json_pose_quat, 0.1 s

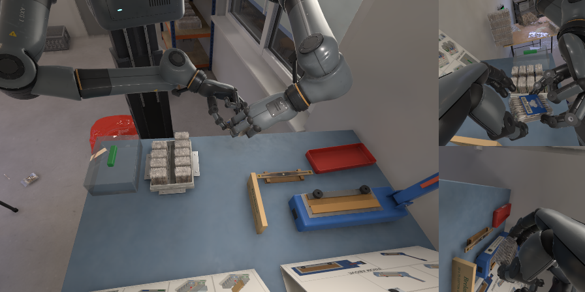R 529 79 173, 84 -1 -54, 0 100 -1, 43, tips 17 16 124, 26 75 125, 6 75 125, -13 42 57. L 588 80 213, -39 -1 -92, 1 100 -1, 58, tips 17 -10 124, 27 -85 125, 6 -85 125, -13 -40 66. Camera 869 -224 617, -49 39 -78, 53 84 8
{"right": {"position": [0.529, 0.079, 0.173], "rotation": [0.480, 0.000, 0.877, -0.005], "gripper": 0.043, "thumb": [0.017, 0.016, 0.124], "index": [0.026, 0.075, 0.125], "middle": [0.006, 0.075, 0.125], "ring": [-0.013, 0.042, 0.057]}, "left": {"position": [0.588, 0.080, 0.213], "rotation": [0.201, -0.005, -0.979, 0.007], "gripper": 0.058, "thumb": [0.017, -0.010, 0.124], "index": [0.027, -0.085, 0.125], "middle": [0.006, -0.085, 0.125], "ring": [-0.013, -0.040, 0.066]}}

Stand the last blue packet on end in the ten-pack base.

{"right": {"position": [0.529, 0.080, 0.173], "gripper": 0.028, "thumb": [0.018, 0.032, 0.121], "index": [0.025, 0.067, 0.124], "middle": [0.006, 0.066, 0.123], "ring": [-0.013, 0.041, 0.057]}, "left": {"position": [0.581, 0.080, 0.198], "gripper": 0.054, "thumb": [0.017, -0.014, 0.124], "index": [0.027, -0.083, 0.125], "middle": [0.006, -0.083, 0.125]}}
